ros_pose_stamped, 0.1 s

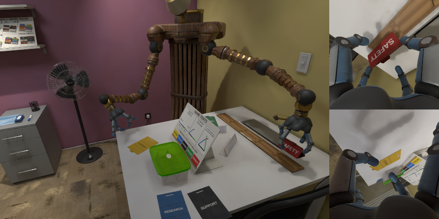R 682 -193 81, 2 65 -76, -6 76 65, 46, tips 0 -33 163, 146 0 158, 0 33 163, -145 0 159. L 535 878 143, -1 0 -100, -70 -71 1, 126, tips 0 73 179, 69 0 179, 0 -73 179, -69 0 179. Base. Camera 1659 681 814, -79 -44 -42, -46 89 -5
right_pose: {position: {x: 0.6823, y: -0.1934, z: 0.0807}, orientation: {x: -0.026, y: 0.937, z: 0.349, w: 0.020}}
right_gripper: {position: 0.0462}
right_thumb: {thumb_x: 0.0000, thumb_y: -0.0330, thumb_z: 0.1626}
right_index: {index_x: 0.1460, index_y: 0.0003, index_z: 0.1576}
right_middle: {middle_x: -0.0001, middle_y: 0.0327, middle_z: 0.1627}
right_ring: {ring_x: -0.1446, ring_y: 0.0003, ring_z: 0.1589}
left_pose: {position: {x: 0.5347, y: 0.8778, z: 0.1427}, orientation: {x: 0.926, y: -0.378, z: -0.003, w: 0.004}}
left_gripper: {position: 0.1261}
left_thumb: {thumb_x: 0.0000, thumb_y: 0.0726, thumb_z: 0.1792}
left_index: {index_x: 0.0686, index_y: -0.0001, index_z: 0.1788}
left_middle: {middle_x: 0.0002, middle_y: -0.0731, middle_z: 0.1788}
left_ring: {ring_x: -0.0690, ring_y: -0.0002, ring_z: 0.1787}
base: {forward: 0.0000, left: 0.0000, turn_left: 0.000}

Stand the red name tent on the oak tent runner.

right_pose: {position: {x: 0.6822, y: -0.1933, z: 0.0809}, orientation: {x: -0.026, y: 0.936, z: 0.349, w: 0.020}}
right_gripper: {position: 0.0461}
right_thumb: {thumb_x: 0.0000, thumb_y: -0.0327, thumb_z: 0.1624}
right_index: {index_x: 0.1463, index_y: 0.0003, index_z: 0.1578}
right_middle: {middle_x: 0.0006, middle_y: 0.0329, middle_z: 0.1628}
right_ring: {ring_x: -0.1474, ring_y: 0.0003, ring_z: 0.1567}
left_pose: {position: {x: 0.5345, y: 0.8759, z: 0.1359}, orientation: {x: 0.926, y: -0.378, z: -0.004, w: 0.002}}
left_gripper: {position: 0.1112}
left_thumb: {thumb_x: 0.0000, thumb_y: 0.0701, thumb_z: 0.1787}
left_index: {index_x: 0.0678, index_y: -0.0001, index_z: 0.1788}
left_middle: {middle_x: 0.0002, middle_y: -0.0696, middle_z: 0.1786}
left_ring: {ring_x: -0.0681, ring_y: -0.0002, ring_z: 0.1787}
